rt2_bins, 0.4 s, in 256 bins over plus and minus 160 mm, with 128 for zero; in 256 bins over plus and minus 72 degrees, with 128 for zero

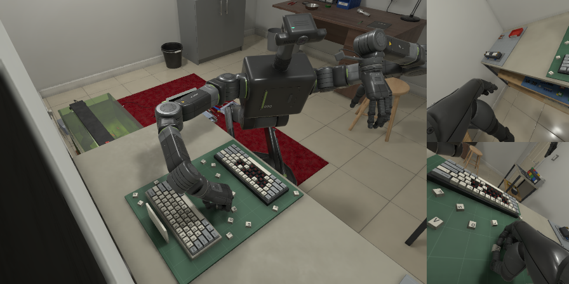R 582 -325 10, 0 0 -100, -14 99 0, 4, tips 17 32 107, 19 59 109, 6 43 74, -10 40 66, -21 39 60. L 457 171 244, 0 0 -100, -100 0 0, 96, tips 15 12 123, 21 -106 124, 4 -106 125, -13 -107 122, -28 -104 102. Base. Camera 1112 -401 754, -75 9 -65, 13 99 -2

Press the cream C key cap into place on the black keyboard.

0 118 146 146 128 128 112 255 128 129 128 128 128 127 129 128 124 128 128 126 129 128 125 128 128 128 128 128 128 0 128 128 128 128 128 128 128 128 128 128 128 128 128 128 128 128 128 128
